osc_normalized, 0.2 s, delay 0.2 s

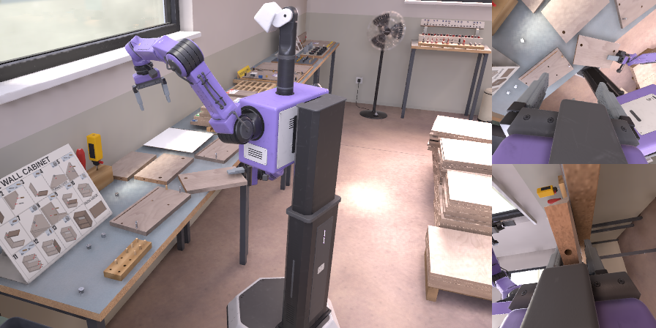R 309 18 809, 46 89 0, 1 0 -100, 40. L 459 277 1172, -10 -19 -98, -45 -87 21, 94. Base. Camera -860 1262 1663, 59 -69 -42, -75 -66 1

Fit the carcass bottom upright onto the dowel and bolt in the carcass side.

[0.003, 0.005, -0.001, 0.000, 0.000, 0.000, 0.15, 0.000, 0.000, 0.000, 0.000, 0.000, 0.000, -1.00, 0.000, 0.000, 0.000]
